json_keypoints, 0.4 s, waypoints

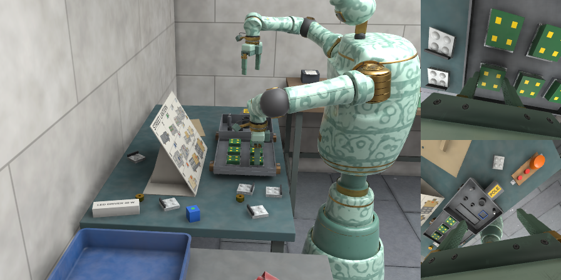R 419 -398 309, 1 0 -100, -50 -87 -1, 110. L 388 53 70, -1 0 -100, 0 -100 0, 49. Base. Camera 434 1593 792, 8 -92 -39, -100 -9 0
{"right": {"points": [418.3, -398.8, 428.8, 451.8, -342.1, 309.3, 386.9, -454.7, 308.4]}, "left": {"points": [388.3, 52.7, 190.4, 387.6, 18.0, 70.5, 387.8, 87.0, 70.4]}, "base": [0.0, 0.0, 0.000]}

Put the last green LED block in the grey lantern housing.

{"right": {"points": [418.4, -398.7, 428.8, 451.9, -342.1, 309.3, 387.0, -454.7, 308.3]}, "left": {"points": [388.6, 52.4, 189.5, 387.9, 22.8, 69.5, 388.2, 81.7, 69.5]}, "base": [0.1, 0.0, 0.000]}
